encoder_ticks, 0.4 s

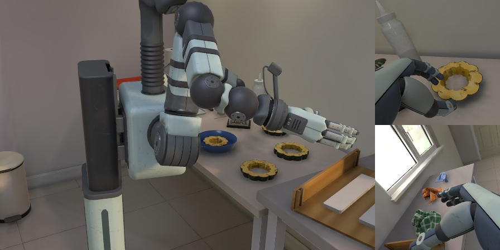R joints 170 -14 -92 142 -72 5 54, 356 -418 439, 92 31 -25, 29 -95 -13, 81, tips 13 -10 103, 18 89 104, 3 90 105, -11 90 102. L joints 112 44 24 71 23 17 16, 657 490 77, 51 -15 -85, -44 -89 -10, 41, tips 13 -13 104, 20 -65 105, 5 -66 105, -9 -34 55. Torso joints 596. Base. Camera -136 -1098 747, 24 90 -37, 97 -25 1
3981,1886,1002,3661,1225,2101,2668,81,13,-10,103,18,89,104,3,90,105,-11,90,102,3327,2548,2325,2853,2308,2239,2229,41,13,-13,104,20,-65,105,5,-66,105,-9,-34,55,596,0,0,2048

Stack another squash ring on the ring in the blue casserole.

3982,1887,1001,3661,1224,2100,2667,81,13,-10,103,18,89,104,3,90,105,-11,90,102,3255,2505,2339,2725,2268,2170,2223,39,13,-13,104,20,-65,105,5,-66,105,-9,-34,56,596,0,0,2048
